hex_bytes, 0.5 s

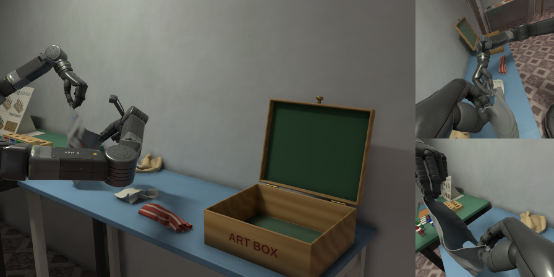R -410 405 1608, -80 59 9, 9 -2 100, 0, tips 17 45 122, 23 56 125, 6 52 123, -10 43 56, -22 42 51. L -524 286 1672, -6 97 -25, -94 2 34, 0, tips 17 -44 123, 24 -57 126, 6 -50 122, -10 -43 56, -22 -42 51. Base. Camera 615, 0 25 97, 100 1 0

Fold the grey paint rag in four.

7DC85D6F26CF6548B7FFF8008008008008008008008008008008008008008008006D88108258DE7C857DFFF800800800800800800800800800800800800800800800800800800
